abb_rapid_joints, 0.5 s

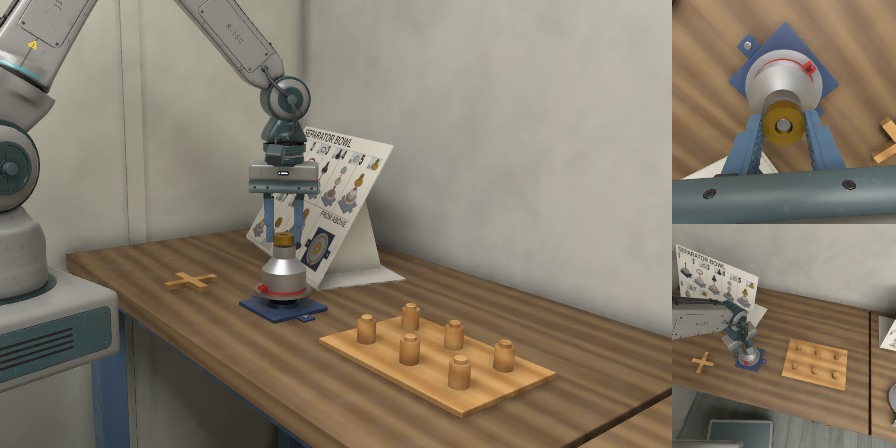R joints -9 28 -29 115 21 41 -72, 496 -113 929, 0 0 -100, -64 77 0, 34. Torso joints 524. Base. Camera -319 -883 1201, 76 61 -22, 63 -77 3
MoveAbsJ [-9.2,28.5,-29.2,115.2,20.8,41.2,-72.3], vmax, fine, tool0;
g_MoveTo 34.2;
Set_torso [523.6];
Set_base [0.0,0.0,0.0];

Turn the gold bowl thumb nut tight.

MoveAbsJ [-21.4,33.0,-45.4,115.5,33.6,45.2,-20.3], vmax, fine, tool0;
g_MoveTo 26.3;
Set_base [-0.1,0.0,0.0];
